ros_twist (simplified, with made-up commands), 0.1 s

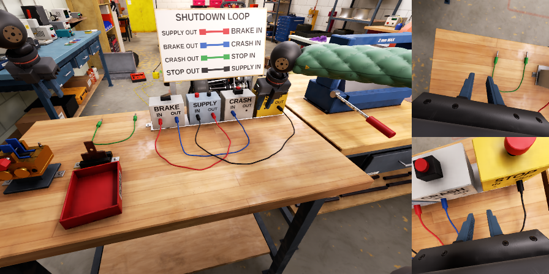R 720 -450 101, 34 -3 -94, -9 -100 0, 28. L 879 270 181, 32 -6 -95, -17 -98 0, 27. Camera 145 -29 442, 77 -25 -59, -31 -95 0

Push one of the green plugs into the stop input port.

right_twist: {linear: {x: 0.023, y: 0.237, z: 0.003}, angular: {x: 0.00, y: 0.00, z: 0.00}}
right_gripper: {position: 0.028}
left_twist: {linear: {x: 0.000, y: 0.000, z: 0.000}, angular: {x: 0.00, y: 0.00, z: 0.00}}
left_gripper: {position: 0.027}
